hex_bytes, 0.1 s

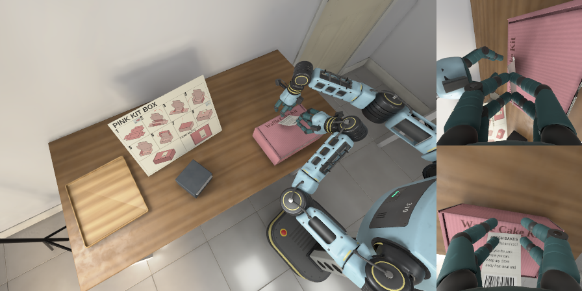R 316 767 540, 0 100 0, 75 0 66, 36, tips 19 -26 131, 19 26 131, -19 26 131, -19 -26 132. L 368 719 452, -36 71 60, 37 70 -60, 0, tips 19 6 130, 19 -6 129, -19 -2 129, -19 12 129. Base. Camera 898, 1 91 42, 100 -1 0

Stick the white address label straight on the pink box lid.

800800800800800800ADF80080080080080080080080080080080080080681B7EF80481D85BFFF800800800800800800800800800800800800800800800
